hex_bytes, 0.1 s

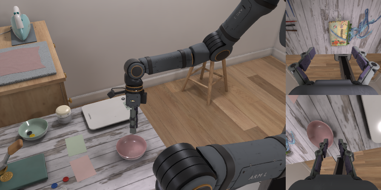R -44 713 747, -3 96 -29, 11 29 95, 33. L 50 523 216, 0 100 0, -40 0 92, 106. Camera 782, -1 60 80, 100 1 0

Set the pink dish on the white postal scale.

801800860800800800B17800800800800800800000
